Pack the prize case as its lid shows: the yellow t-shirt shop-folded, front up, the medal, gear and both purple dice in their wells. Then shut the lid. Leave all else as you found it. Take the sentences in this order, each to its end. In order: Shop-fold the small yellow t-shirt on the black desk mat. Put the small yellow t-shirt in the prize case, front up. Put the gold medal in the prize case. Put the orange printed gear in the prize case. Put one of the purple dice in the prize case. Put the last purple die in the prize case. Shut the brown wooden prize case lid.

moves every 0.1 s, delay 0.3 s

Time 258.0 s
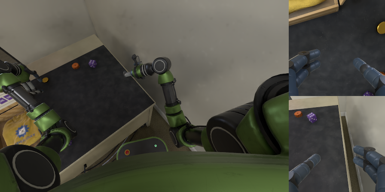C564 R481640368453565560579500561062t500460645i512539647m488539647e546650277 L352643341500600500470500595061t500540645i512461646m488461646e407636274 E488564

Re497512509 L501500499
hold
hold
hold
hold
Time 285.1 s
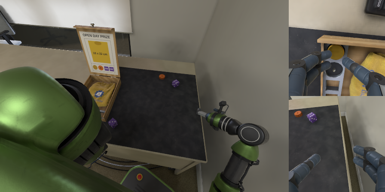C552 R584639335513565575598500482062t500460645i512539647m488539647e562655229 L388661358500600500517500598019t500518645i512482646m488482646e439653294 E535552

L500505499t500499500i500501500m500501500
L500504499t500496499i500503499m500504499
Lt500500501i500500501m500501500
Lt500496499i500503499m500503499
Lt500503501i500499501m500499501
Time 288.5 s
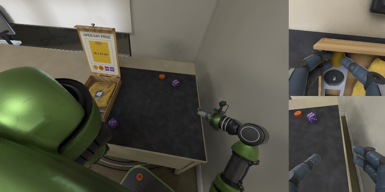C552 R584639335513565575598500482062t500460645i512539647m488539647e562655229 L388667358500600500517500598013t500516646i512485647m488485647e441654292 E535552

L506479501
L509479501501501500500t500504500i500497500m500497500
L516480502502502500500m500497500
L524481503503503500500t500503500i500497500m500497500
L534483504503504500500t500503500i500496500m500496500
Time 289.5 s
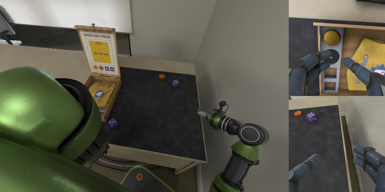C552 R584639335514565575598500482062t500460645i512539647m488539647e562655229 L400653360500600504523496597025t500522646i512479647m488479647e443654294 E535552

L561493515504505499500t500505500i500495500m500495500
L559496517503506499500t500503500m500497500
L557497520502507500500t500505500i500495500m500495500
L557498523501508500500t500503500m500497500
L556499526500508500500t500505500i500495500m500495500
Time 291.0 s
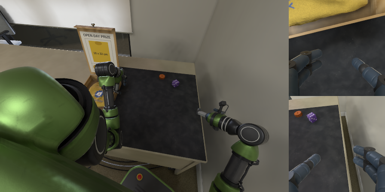C552 R584639335514565575598500482062t500460645i512539647m488539647e562655229 L464650389501600508549493587057t500538646i512463647m488464647e460653305 E535552

L554499537500509500500
L553500536499508500500
L552501535499507500500
L551503535499506500500
L550504534499506501500
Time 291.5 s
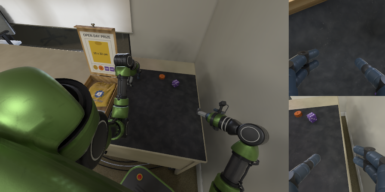C552 R583639335514565575598500482062t500460645i512539647m488539647e561655229 L488650405501600507559494580069t500544646i512458647m488458647e468645320 E535552

L549507534499505501500
L548508534499506500500
L548511533499506500500
L547512533499506500500
L545513532499505500500
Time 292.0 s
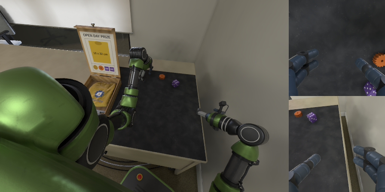C552 R583639334514565575598500482062t500460645i512539647m488539647e561655228 L505651417500600504565497576069t500544646i512458647m488458647e475639329 E535552

L542512531499505500500
L538512528499504500500
L533511525499504500500
L528510521499504500500
L523508518
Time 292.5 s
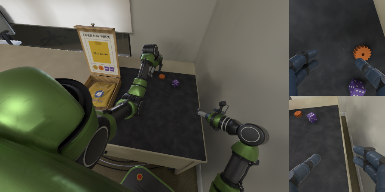C552 R583639334514565575598500482062t500460645i512539647m488539647e561655228 L523656430500600501571499571069t500544646i512457647m488457647e484627339 E535552

L519506514500503500500
L515504510
L510502506
hold
hold
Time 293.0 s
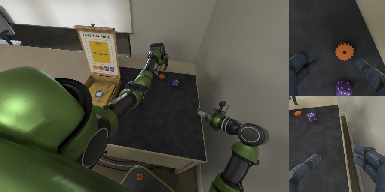C552 R583639334513565575598500482062t500460645i512539647m488539647e561655228 L534661439500600499574501567069t500544646i512457647m488457647e491613348 E535552

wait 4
L499499499
hold
hold
L499500499
L499501499t500499500m500500499
L500504500
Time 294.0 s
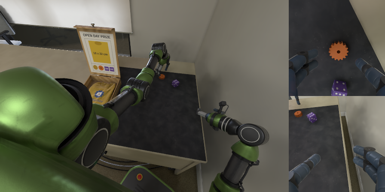C552 R583639334513565575598500482062t500460645i512539647m488539647e561655228 L536661441500600500575500567069t500544646i512457647m488457647e491612349 E535552

L500506501
L501508502i500501499
L501509502i500500499m500501500
L501510501t500496499i500503499m500504500
L501511501t500500499i500501500m500501500
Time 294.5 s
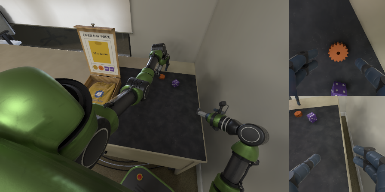C552 R583639334513565575598500482062t500460645i512539647m488539647e561655228 L536663441500600500575500567068t500543646i512458647m488458646e491611349 E535552

L500511500t500496499i500504500m500504500
L500510499t500501500i500500501m500500501
L500510499
L500510498t500501500i500499500m500499500
L500509499
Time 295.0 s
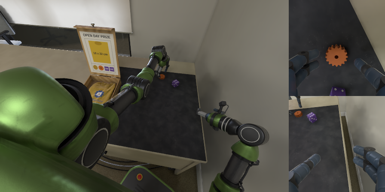C552 R583639334513565575598500482062t500460645i512539647m488539647e561655228 L537668442500600500575500567063t500541645i512461646m488461646e492609350 E535552

L500508498
L500507499
L500505498
hold
hold
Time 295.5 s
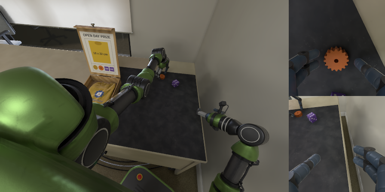C552 R583639334513565575598500482062t500460645i512539647m488539647e561655228 L537672442500600500575500567065t500542645i512460647m488460646e492609350 E535552

L499500498
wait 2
Lt500491500i500508500m500508500
Lt500488500i500512500m500512500
Lt500488500i500512500m500512500
Lt500499500i500501500m500501500
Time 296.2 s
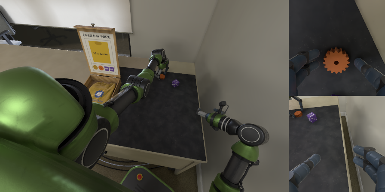C552 R583639334513565575598500482062t500460645i512539647m488539647e561655228 L537673442500600500575500567065t500542645i512460647m488460646e492609350 E535552

Lt500495499i500504499m500504499
Lt500490498i500506498m500508498
Lt500486497i500510498m500511498
Lm500511498
Li500508499m500513498
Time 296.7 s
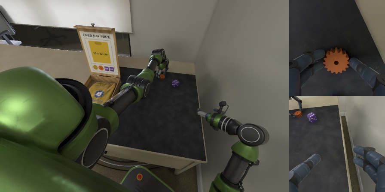C552 R583639334513565575598500482062t500460645i512539647m488539647e561655228 L537673442500600500575500567046t500532645i512469647m488468646e492609350 E535552

hold
hold
Lt500488497
hold
hold
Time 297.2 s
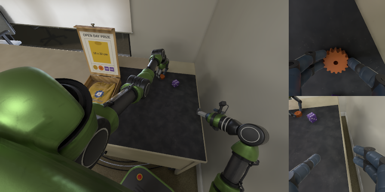C552 R583639334513565575598500482062t500460645i512539647m488539647e561655228 L537673442500600500575500567040t500529645i512473646m488470647e492609350 E535552

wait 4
L500497498
L499494498
L499491497
L498488497
L498487497
L498486497501500499500
L498486497
L498487497
